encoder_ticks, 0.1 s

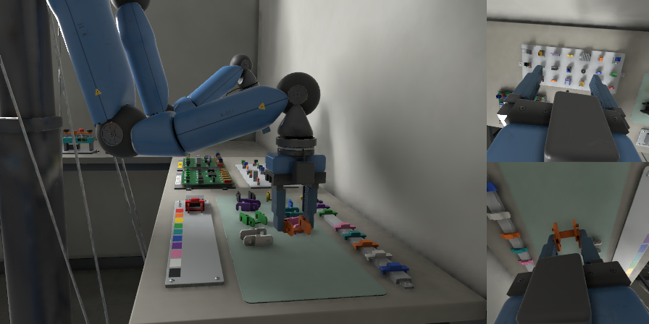R joints 10 10 100 0 -109 68, 486 -289 61, 1 0 -100, -98 -20 -1, 46. L joints 23 8 122 0 -105 -23, 492 391 182, 39 16 -91, 3 -99 -16, 94. Torso joints 761. Base. Camera 368 -916 278, 4 98 -17, 100 -4 2
2164,2159,3187,2046,807,2821,46,2310,2138,3436,2048,853,1786,94,761,0,0,2048

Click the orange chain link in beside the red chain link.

2102,2088,3287,2047,772,2896,36,2311,2138,3437,2049,852,1786,94,761,0,0,2048
